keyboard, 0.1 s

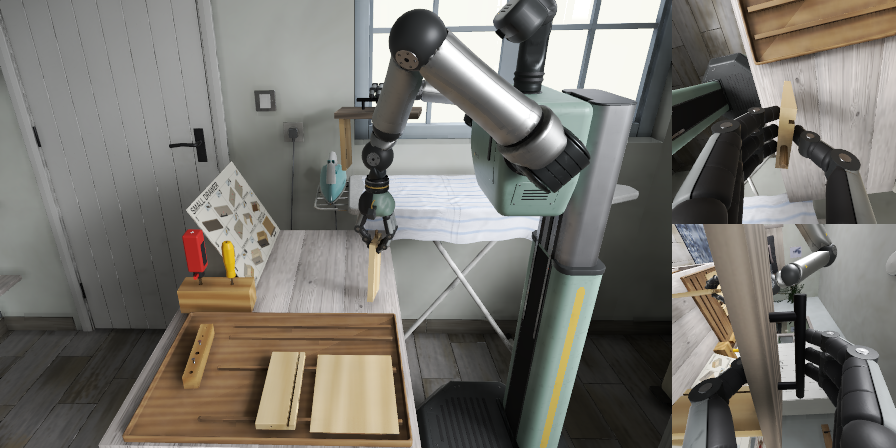R 130 267 1445, -31 1 -95, -2 -100 -1, 47, tips 0 -35 145, 23 30 146, 0 30 146, -23 30 146. L 94 548 1055, 0 100 -2, -95 1 30, 10, tips 0 15 144, 23 -12 147, 0 -12 146, -23 -13 146. Base. Camera 725, -1 42 91, 100 2 0

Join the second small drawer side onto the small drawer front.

R> x15 L> f1 x10
